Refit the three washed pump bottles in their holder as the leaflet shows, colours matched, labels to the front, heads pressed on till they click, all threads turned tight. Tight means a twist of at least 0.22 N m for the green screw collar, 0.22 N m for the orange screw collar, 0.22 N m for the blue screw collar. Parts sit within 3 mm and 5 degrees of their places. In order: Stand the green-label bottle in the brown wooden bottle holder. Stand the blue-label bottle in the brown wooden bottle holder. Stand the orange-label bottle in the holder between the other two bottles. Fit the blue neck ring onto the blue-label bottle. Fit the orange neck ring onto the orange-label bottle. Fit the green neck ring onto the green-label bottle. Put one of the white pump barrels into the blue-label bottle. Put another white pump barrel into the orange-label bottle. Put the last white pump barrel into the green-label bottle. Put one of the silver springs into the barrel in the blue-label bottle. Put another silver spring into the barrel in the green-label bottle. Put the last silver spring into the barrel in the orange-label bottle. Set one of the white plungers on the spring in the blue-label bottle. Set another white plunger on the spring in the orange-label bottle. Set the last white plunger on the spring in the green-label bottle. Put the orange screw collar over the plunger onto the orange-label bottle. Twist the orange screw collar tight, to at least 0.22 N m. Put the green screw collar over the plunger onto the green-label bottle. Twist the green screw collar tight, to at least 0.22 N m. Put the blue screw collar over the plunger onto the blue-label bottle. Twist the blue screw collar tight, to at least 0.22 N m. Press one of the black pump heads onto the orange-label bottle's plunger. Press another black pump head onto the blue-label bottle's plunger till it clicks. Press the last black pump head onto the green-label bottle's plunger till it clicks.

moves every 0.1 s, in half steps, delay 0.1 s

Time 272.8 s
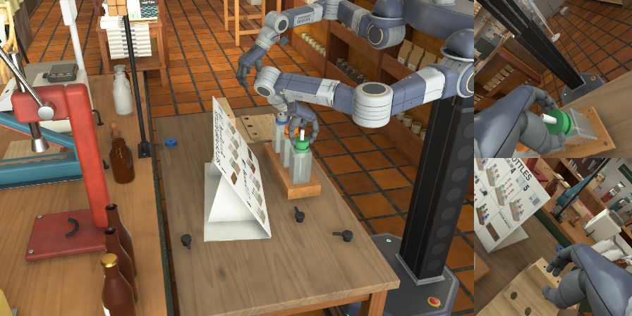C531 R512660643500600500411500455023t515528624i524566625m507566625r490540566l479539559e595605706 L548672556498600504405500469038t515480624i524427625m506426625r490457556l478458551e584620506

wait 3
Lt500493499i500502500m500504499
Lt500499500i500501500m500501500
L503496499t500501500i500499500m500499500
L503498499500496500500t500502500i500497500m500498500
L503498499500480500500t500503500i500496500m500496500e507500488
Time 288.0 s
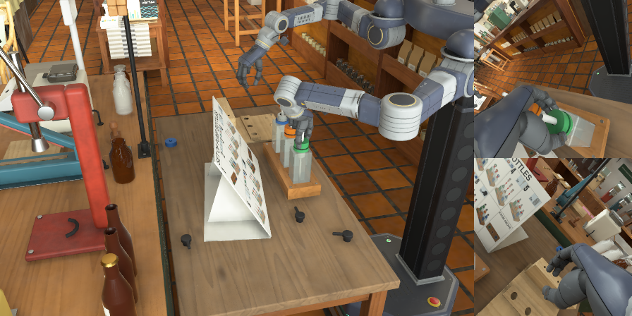C531 R512660643500600500411500455023t515528624i524566625m507566625r490540566l479539559e595605706 L548673556496600502453500412037t518480624i524428626m506428625r490457556l478459551e595619488

L502498501502512501500
Lt492473493
L503498499
Lt490473492
R500500500500502500500t500495500i500505500m500505500 Lt494480495i499510498m500510497
R492504505500510500500t500487500i500514500m500513500 L503500499500504500500t497493499i500504499m500503499
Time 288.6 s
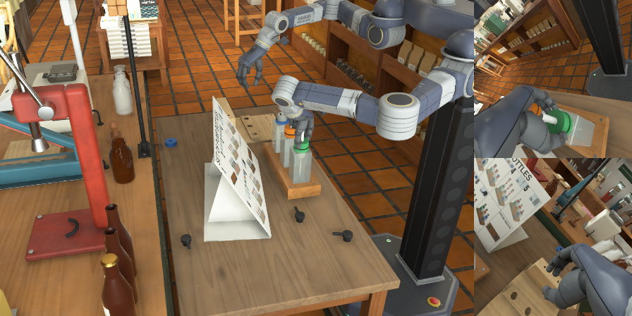C531 R512660643500600500411500455023t515528624i524566625m507566625r490540566l479539559e595605706 L548673556496600503448500415037t519480624i524428626m506428625r490457556l478459551e594620489

R481508510500520500500t500482500i500518500m500518500 L503502499t500501500i500499500m500499500
R470514517500532500500 Lt500502500i500498500m500498500
R462520523500540500500 Lt499503500i500497500m500497500
R454524526502548501500e466490477 L503498499t499504500i500496500m500496500
R449528529502552501500e458492470 L503494499t497509500i500490500m500490500r500502504l500500503
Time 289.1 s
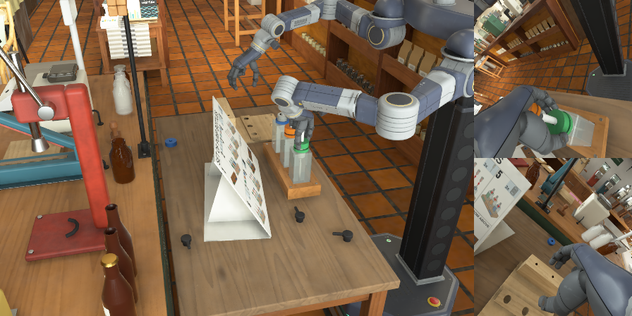C531 R505663647500600500403500477060t515510624i524584625m507585625r490540566l479539559e591605704 L548673556496600503447500415043t520483625i524425626m506426626r490457556l478459551e594620489

R447528528499554502500e455500467 L503474499t497507500i500492500r500501503l500501503
R449528530499556502500 L503454499t497504500m501494500r500502507l501502506
R449526530502556501500 L503434499500498500500r500501504l500501503
R449526529502554501500 L503426497500494500500r500500504l500500503
R454524526500548500500 L506438489500486500500t499500500r500500502l500500502e508466490
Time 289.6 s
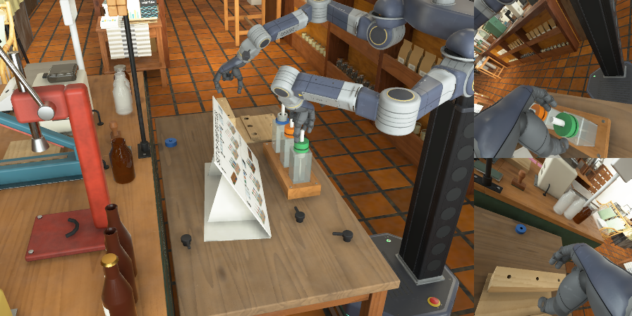C531 R490671656500600500404500528061t515509624i524584625m507585625r490540566l479539559e579605694 L548664556496600503447500415060t516491625i524416626m506416626r490459562l478460556e594616489

R460520522500542500500e456516450 L508460477499478497500r500500502
R470514517501534503500e464512457 L514480454499468497500r500500502
R481510510501524503500e474510467 L521492431501462498500r500500502l501500501
R494504504 L527500408501456498500r500501501
R500498500500502500500 L531504396501450498500r500501501
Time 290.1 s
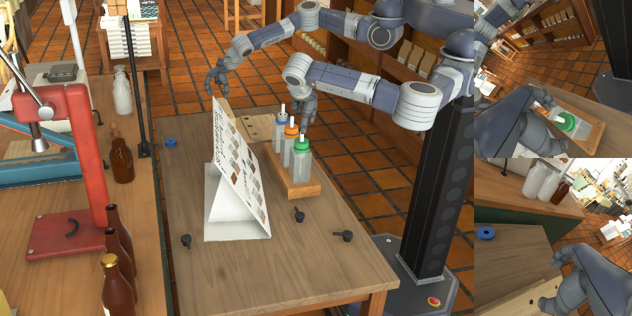C531 R479677662500600500421500561061t515509624i524584625m507585625r490540566l479539559e569609684 L550654547497600501469500405060t515491625i524416626m507416626r490459565l478461558e604610480

L532504394499448497500l500500501e601502445
L529504402499452497500e589496460
L522504421499460497500e572502473
L516508444501468498500e550502484
L510518467501476498500e531504492
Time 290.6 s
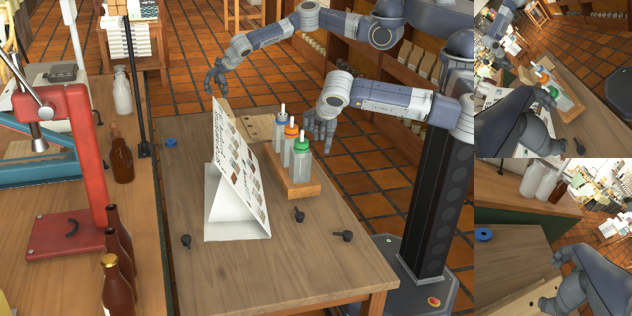C531 R479677662500600500421500562061t515509624i524584625m507585625r490540566l479539559e568609683 L558655520499600500514500401060t515491625i524416626m507416626r490460566l479461560e630611466

L504522482498482499500
L502514494498490499500
L504504501500498500500
hold
hold
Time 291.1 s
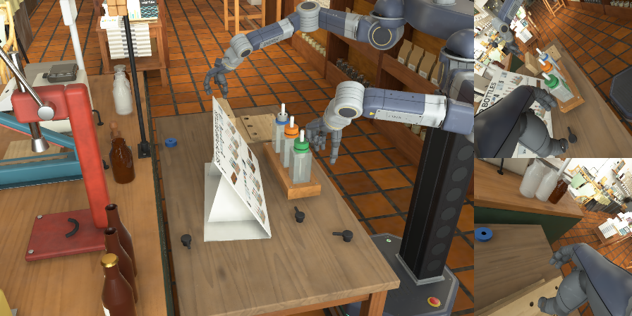C531 R479677662500600500421500562061t515509624i524584625m507585625r490540566l479539559e568610683 L559660515500600500528500404060t515491625i524416626m507416626r490460566l479461560e636612464

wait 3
R501498503
hold
R502500501
hold
hold
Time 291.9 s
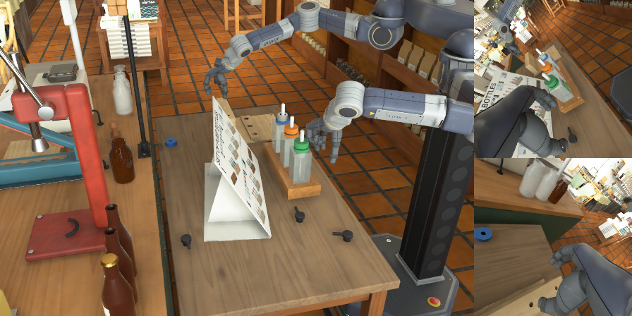C531 R479677662500600500421500562061t515509624i524584625m507585625r490540566l479539559e568610683 L559660515500600500528500404060t515491625i524416626m507416626r490460566l479461560e636612464

B502501500
B510504500
B520507500
B530511500
B538515500
